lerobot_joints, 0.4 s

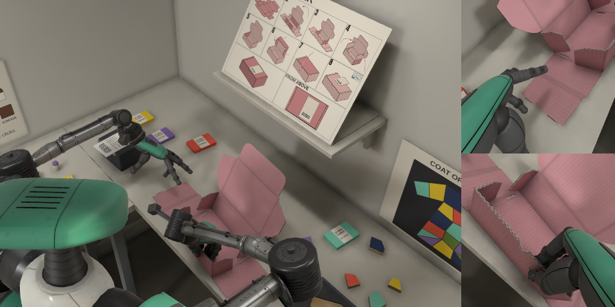R joints 104 25 -110 118 54 -78 105, 429 2 848, -10 1 -100, 99 -6 -10, 0, tips 16 39 124, 21 52 126, 4 49 123, -12 44 120, -27 49 109. L joints 72 53 -63 69 106 -73 -37, 564 280 858, -27 -13 -95, -64 76 8, 96, tips -12 26 110, 59 -117 111, 4 -153 102, -13 -75 122, -38 -123 85. Torso joints 222. Base. Camera -201 -534 1972, 60 42 -68, 57 -82 0
{"right_j1.pos": 104.4, "right_j2.pos": 25.0, "right_j3.pos": -110.3, "right_j4.pos": 118.0, "right_j5.pos": 54.3, "right_j6.pos": -77.7, "right_j7.pos": 105.0, "right_grip.pos": 0, "right_thumb_x.pos": 16.3, "right_thumb_y.pos": 39.3, "right_thumb_z.pos": 123.8, "right_index_x.pos": 21.2, "right_index_y.pos": 52.4, "right_index_z.pos": 126.2, "right_middle_x.pos": 4.0, "right_middle_y.pos": 49.4, "right_middle_z.pos": 122.8, "right_ring_x.pos": -11.8, "right_ring_y.pos": 44.0, "right_ring_z.pos": 120.5, "right_little_x.pos": -27.1, "right_little_y.pos": 48.6, "right_little_z.pos": 109.5, "left_j1.pos": 71.9, "left_j2.pos": 52.7, "left_j3.pos": -63.0, "left_j4.pos": 68.9, "left_j5.pos": 105.9, "left_j6.pos": -72.7, "left_j7.pos": -36.6, "left_grip.pos": 100, "left_thumb_x.pos": -11.9, "left_thumb_y.pos": 25.8, "left_thumb_z.pos": 109.9, "left_index_x.pos": 59.2, "left_index_y.pos": -117.2, "left_index_z.pos": 111.4, "left_middle_x.pos": 4.2, "left_middle_y.pos": -153.3, "left_middle_z.pos": 101.7, "left_ring_x.pos": -12.6, "left_ring_y.pos": -74.9, "left_ring_z.pos": 121.7, "left_little_x.pos": -38.0, "left_little_y.pos": -123.4, "left_little_z.pos": 84.5, "t1.pos": 222.2, "forward.pos": 0.0, "left.pos": 0.0, "turn_left.pos": 0.0}

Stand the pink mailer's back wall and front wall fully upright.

{"right_j1.pos": 104.9, "right_j2.pos": 29.4, "right_j3.pos": -111.5, "right_j4.pos": 115.8, "right_j5.pos": 53.6, "right_j6.pos": -66.3, "right_j7.pos": 87.9, "right_grip.pos": 0, "right_thumb_x.pos": 19.7, "right_thumb_y.pos": 80.0, "right_thumb_z.pos": 98.9, "right_index_x.pos": 17.7, "right_index_y.pos": 21.7, "right_index_z.pos": 110.1, "right_middle_x.pos": 5.0, "right_middle_y.pos": 47.4, "right_middle_z.pos": 122.8, "right_ring_x.pos": -11.8, "right_ring_y.pos": 42.9, "right_ring_z.pos": 119.4, "right_little_x.pos": -27.0, "right_little_y.pos": 48.6, "right_little_z.pos": 109.5, "left_j1.pos": 72.0, "left_j2.pos": 52.5, "left_j3.pos": -63.0, "left_j4.pos": 68.6, "left_j5.pos": 105.9, "left_j6.pos": -72.8, "left_j7.pos": -36.7, "left_grip.pos": 100, "left_thumb_x.pos": -12.5, "left_thumb_y.pos": 26.0, "left_thumb_z.pos": 109.9, "left_index_x.pos": 58.8, "left_index_y.pos": -116.7, "left_index_z.pos": 111.6, "left_middle_x.pos": 4.2, "left_middle_y.pos": -153.3, "left_middle_z.pos": 101.7, "left_ring_x.pos": -12.7, "left_ring_y.pos": -74.9, "left_ring_z.pos": 121.7, "left_little_x.pos": -37.9, "left_little_y.pos": -123.4, "left_little_z.pos": 84.5, "t1.pos": 222.3, "forward.pos": 0.0, "left.pos": 0.0, "turn_left.pos": 0.0}
